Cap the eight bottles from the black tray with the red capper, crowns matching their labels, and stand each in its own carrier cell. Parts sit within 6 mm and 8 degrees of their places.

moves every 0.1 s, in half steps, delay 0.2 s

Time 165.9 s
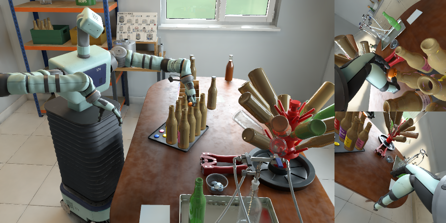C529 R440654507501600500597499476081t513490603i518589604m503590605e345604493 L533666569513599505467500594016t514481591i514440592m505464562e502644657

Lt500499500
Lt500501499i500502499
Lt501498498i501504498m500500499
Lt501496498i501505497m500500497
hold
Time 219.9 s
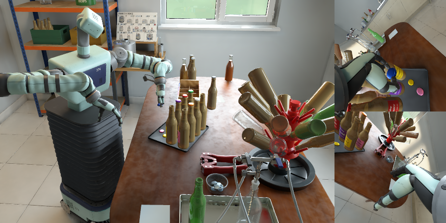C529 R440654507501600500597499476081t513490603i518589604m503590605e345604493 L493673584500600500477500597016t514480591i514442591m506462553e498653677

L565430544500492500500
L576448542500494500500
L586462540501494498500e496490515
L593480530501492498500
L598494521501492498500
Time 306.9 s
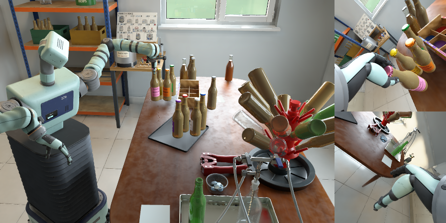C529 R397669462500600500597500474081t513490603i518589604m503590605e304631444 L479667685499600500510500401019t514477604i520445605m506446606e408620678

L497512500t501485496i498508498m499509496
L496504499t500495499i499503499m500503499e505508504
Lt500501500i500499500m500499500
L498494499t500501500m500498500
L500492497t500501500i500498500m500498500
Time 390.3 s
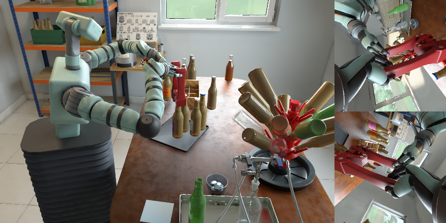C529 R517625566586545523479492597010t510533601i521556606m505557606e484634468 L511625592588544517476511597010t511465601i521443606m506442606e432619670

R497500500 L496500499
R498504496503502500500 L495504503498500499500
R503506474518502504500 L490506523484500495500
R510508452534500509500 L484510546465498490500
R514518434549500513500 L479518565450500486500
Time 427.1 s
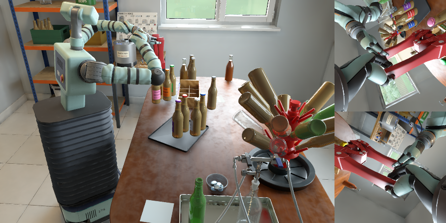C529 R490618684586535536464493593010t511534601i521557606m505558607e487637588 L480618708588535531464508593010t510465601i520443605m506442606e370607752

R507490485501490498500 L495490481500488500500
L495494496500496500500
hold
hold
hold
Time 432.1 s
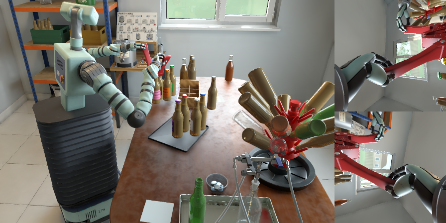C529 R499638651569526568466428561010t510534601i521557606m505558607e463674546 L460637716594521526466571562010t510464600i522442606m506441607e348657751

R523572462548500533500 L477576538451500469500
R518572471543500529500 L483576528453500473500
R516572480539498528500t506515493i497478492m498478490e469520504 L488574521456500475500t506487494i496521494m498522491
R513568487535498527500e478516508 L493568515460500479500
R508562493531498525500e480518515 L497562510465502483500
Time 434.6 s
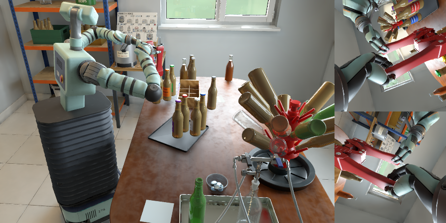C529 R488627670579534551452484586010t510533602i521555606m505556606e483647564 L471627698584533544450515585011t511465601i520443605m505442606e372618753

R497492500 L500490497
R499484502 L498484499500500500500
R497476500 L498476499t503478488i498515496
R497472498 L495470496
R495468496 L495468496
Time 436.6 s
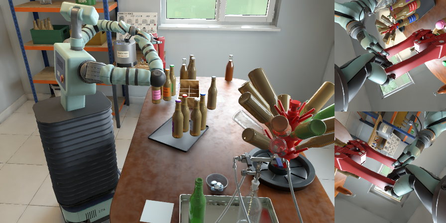C529 R491615680582536545455491589010t511533602i521555606m505557606e488633579 L478615704585534541454508588010t511465601i521442606m506442606e373606751

R521494545500508497500t503524487m500487495 L528492548500508500500
R514494531501506498500 L520492533500506500500e502474491
R508494519500504500500 L511494521e503480492
R502494507 L504494508501500498500
hold
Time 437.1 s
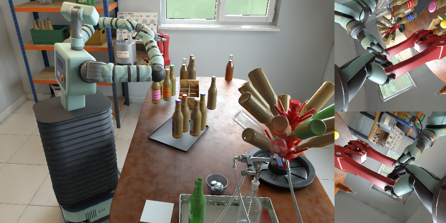C529 R498615693585536539461492592010t511533602i521556606m506557606e487632592 L487615718587535535460509591010t511465601i521442606m506442606e372601750

R497496498 L497496498
hold
Lt502477487i498515496
Rt502524486 L498496496
hold
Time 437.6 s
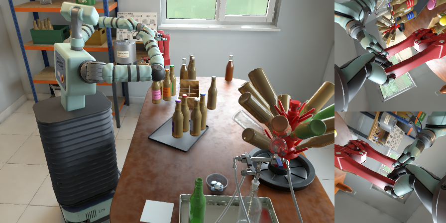C529 R498615694585536539461492592010t511533602i521556606m506557606e487632594 L487615719587535535460509591010t511465601i521442606m506442606e371601750

hold
hold
R487498490 L487498490
R478500483501500498500 L475500483
R467504474 L463504476501500498500
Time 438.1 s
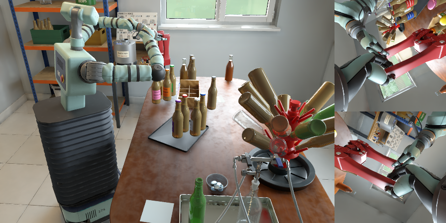C529 R498615694585536539461492592010t511533602i522556606m506557606e487632594 L487615719587535535460509591010t511465601i521442606m506442606e372601750

R461508469500500497500 L458510472500500497500
R469512475 L467514477
R483516486 L483516486
R494510495500500500500 L493510492
hold
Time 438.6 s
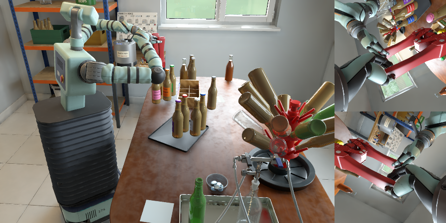C529 R490618688585534539461492592010t511533602i522556606m506557607e487634590 L479618713588534535460510591010t511465601i521442606m506442607e367605752

hold
hold
hold
hold
hold
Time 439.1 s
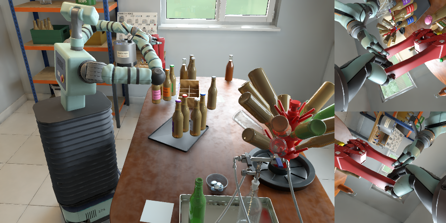C529 R490619688585534539461492592010t511533602i521556606m506557607e487636590 L479619713588534534460510591010t511465601i521442606m506442607e367607753

hold
hold
R497504498 L497504498501500498500
R497512498501502498500 L496510499502500497500
R497512498 L497512500t502477486m500513495
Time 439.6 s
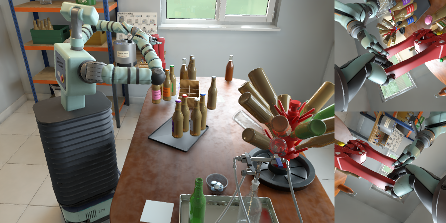C529 R490619688585534539461492592010t511533602i521556606m506557607e487636590 L479619713588534534460510591010t511465601i521442606m506442607e367607753

R498510499 L498510499
R500506497 L498506496
R498504496t501524486i497485495m499488496 L498502496
R498502496 L497502498
R498500496 L497502498
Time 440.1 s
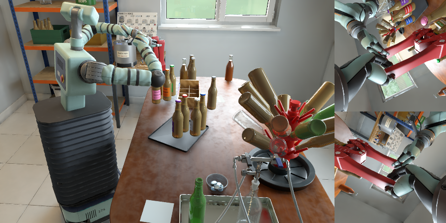C529 R490623688586534539461491592010t510533602i522556606m506557607e487639589 L479623713588532535461510591010t511464601i521442606m507441607e367610753

R497500498 L497500498
R497500498 L497500498
R498500496 L497500498
R498500496 L497500498
hold
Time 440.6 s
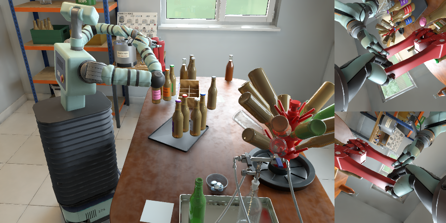C529 R490624688586534539461491592010t510534601i521556606m506557607e487640589 L479624713588532535461510591010t511464601i521442606m507441607e367611754

R498498499
hold
hold
R498496496 L498496496
hold
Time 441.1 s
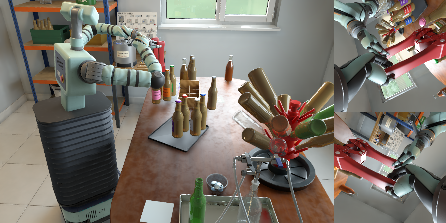C529 R490625688586534539461491592010t510534601i521556606m506557607e486640589 L479625713588532535461510591010t511464601i521442606m507441607e367612754

hold
R497500498 L497500498
R499504494503500500500 L496504502498500499500
R508506473516500505500 L487508520485500493500
R520510452532500515500e485564438 L477510543468500485500
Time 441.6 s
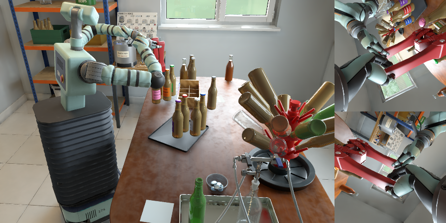C529 R490625688586534539461491592010t510534601i521556606m506557607e486640589 L479625713588532534461510591010t511464601i521442606m507441607e367612754

R528518435547500522500 L469518559455500477500t503477486m498513496
R532528424554502525500 L464530568445500472500
R535542420560502527500 L462544574441500471500
R536552422565500528500 L465554577437498470500
R531562428563500527500 L468564569437498470500
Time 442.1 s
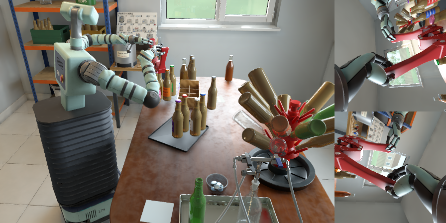C529 R496631674579531552467450580010t510534601i521556606m506557607e480660571 L472632727594528522467551580010t510464601i521442606m506441607e355633756

R528570435560502527500 L470570561439498470500
R524574447556502526500 L476574547443498473500
R518574458551500525500 L482572536447500476500
R515574468547500524500t507517492i496480493m498480490 L488572529452502480500i497517495m499517494
R513572477543498523500 L493572522455502483500t506487494i496522493m499523490
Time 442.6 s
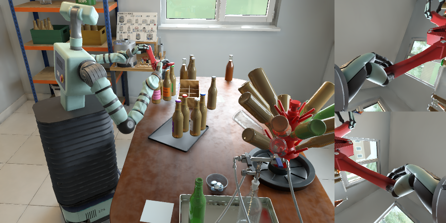C529 R503648658572515567485409538010t508537600i522559607m506560608e447693561 L465649743599511510486592537010t510461599i522439607m506438608e346667746

R511568486537498521500 L496568515458502485500i496522493
R507564491534498519500 L498562509464502487500
R507558495529498518500m499479491 L501558506469502488500m497522491e517528475
R504552498526498515500 L503552502472504491500e517524478
R503540500523496513500 L504540498478504493500t504484491e515520478
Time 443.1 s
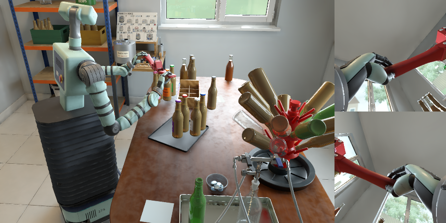C529 R505665653569501573501400501010t511536601i522557606m505559606e426703571 L462665747600496505504600500010t511462601i522441606m508439607e349681736

R500526500515496510500t505519490 L501524496484502495500t505482490i496518494m498518492
R500502500494498501500 L501502496503502505500t504484492
R503476502473500492500t504516492 L503476500526500515500m497522491
R502442507455500483500 L508442496541500522500
R493412512445500477500t505522489i497484494m500485494 L507410485554502525500t505480489i498517494m499516493
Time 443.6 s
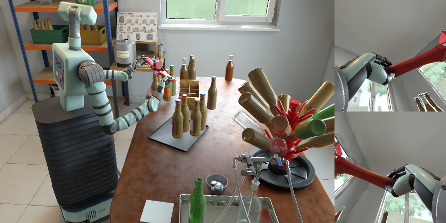C529 R505669653567498574505400492010t511535601i522557606m505559606e423704575 L462669747600493503507599491010t511463601i521441606m507439606e352684732

R481396524437500470500t505523488 L508396468565500528500i499515495m500514494
R475392539432500467500 L513394454569498532500t506478488
R472402555430502466500e663382471 L525402443572500534500
R471412566429502467500e661354502 L532412434572500534500
R465426577428500466500e647336537 L537426424572500531500
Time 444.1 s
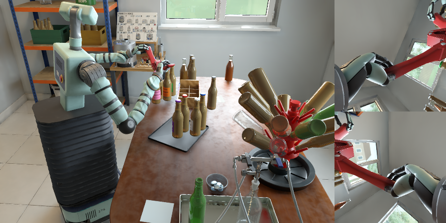C529 R503645659571521568482413547010t510533602i521555606m505556606e449691559 L465646741598517507482587545010t510465601i521443606m506442606e346664747

R460436580428500466500e619332568 L538436416572500531500
R461452579434502468500e585350590 L536452416568498530500
R465466574439500470500e552374599 L533466422562498528500
R469478562450498476500e528408588 L527478437551500522500
R476488547464498482500e512438568 L520488452538500517500
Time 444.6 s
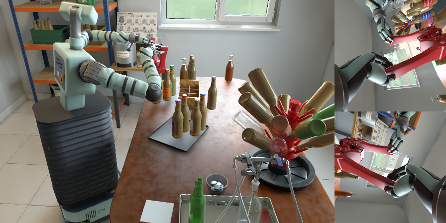C529 R494628680581535546464467587010t511533602i521555606m505556606e483651571 L475628721591533526463534586010t510465601i521443606m506442606e357625756

R485494526480500490500 L511494470521500509500
R493496509t505524487i497485495 L503496487
R499492502 L499492494
R498484499 L500486497
R498476499 L500476497t504478487i497515495m499513495
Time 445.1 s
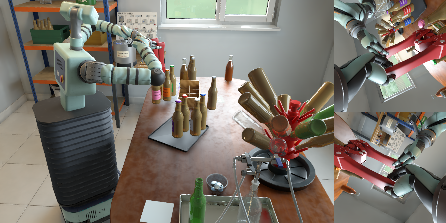C529 R490626688586535538462492592010t511533602i521555606m505556606e487636587 L478626713587534535460509591010t511465602i521443606m506442606e366605752

R497470498 L497470495
R495468496 L495466496
R497466495 L495466496
R498466496 L498468496
R498470499 L500470497
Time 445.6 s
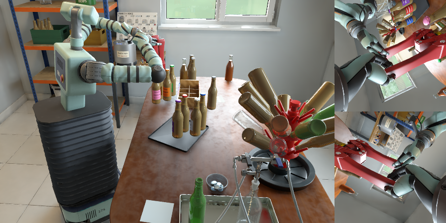C529 R490620688585535539462492592010t512533602i521556606m506556606e488632588 L479620713587534534460510591010t511465601i521443606m507442606e366600751

R500480497 L498480499
hold
hold
hold
R497490498t504524487m499487495 L495490496e503498500
